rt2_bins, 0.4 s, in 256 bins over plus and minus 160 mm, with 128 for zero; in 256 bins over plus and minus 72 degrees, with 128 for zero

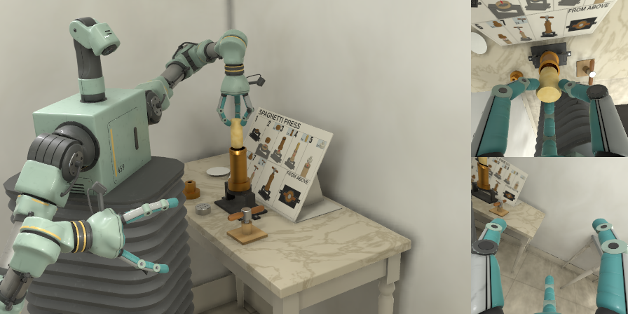R 325 -308 284, 60 77 -21, 78 -62 -5, 142, tips 0 -82 147, 71 41 147, -71 41 147. L 269 413 303, 0 0 -100, 95 -32 0, 36, tips 0 25 146, 23 -14 146, -22 -13 145. Base. Camera 819 -1272 807, -30 90 -33, 95 30 -4

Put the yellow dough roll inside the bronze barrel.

0 128 128 128 128 128 128 0 128 128 128 128 128 128 128 128 128 128 128 115 128 128 128 217 128 128 128 128 128 128 128 128 128 128 128 128
